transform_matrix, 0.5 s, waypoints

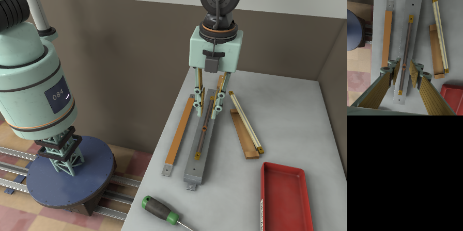R 767 -81 111, -1 0 -100, 100 0 -1, 30. Camera 815 -641 600, -20 70 -68, 96 27 -1
matrix: 0.000 1.000 -0.007 0.767 1.000 0.000 -0.002 -0.081 -0.002 -0.007 -1.000 0.111; gripper: 0.030

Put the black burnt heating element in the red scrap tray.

matrix: 0.000 1.000 -0.003 0.766 1.000 0.000 -0.003 -0.080 -0.003 -0.003 -1.000 0.065
